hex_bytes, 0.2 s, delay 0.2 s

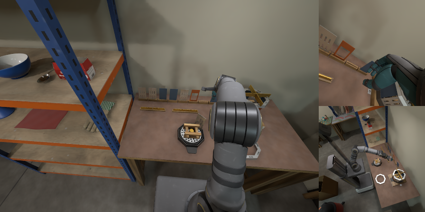R 312 507 541, 4 100 6, 40 -7 92, 20, tips 13 23 104, 18 55 106, 4 56 106. Base. Camera 667, 0 73 68, 100 0 0

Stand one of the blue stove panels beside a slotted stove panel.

7389C88877F4827689C06800800800800800800800800800800800800
